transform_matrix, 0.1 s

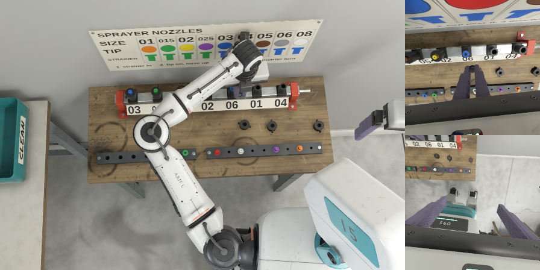R 300 -100 494, 0 0 -100, 0 -100 0, 128. L 503 206 150, -1 0 -100, 19 -98 0, 11. Base. Camera 46 279 1399, 25 2 -97, 6 -100 -1
right matrix: 1.000 0.000 0.000 0.300 0.000 -1.000 0.001 -0.100 0.000 -0.001 -1.000 0.494; gripper: 0.128
left matrix: 0.981 0.193 -0.012 0.503 0.193 -0.981 -0.004 0.206 -0.012 0.001 -1.000 0.150; gripper: 0.011
base: 0.000 0.000 0.000

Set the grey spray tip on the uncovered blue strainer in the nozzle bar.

left matrix: 0.981 0.193 -0.003 0.529 0.193 -0.981 0.003 0.223 -0.002 -0.004 -1.000 0.146; gripper: 0.007
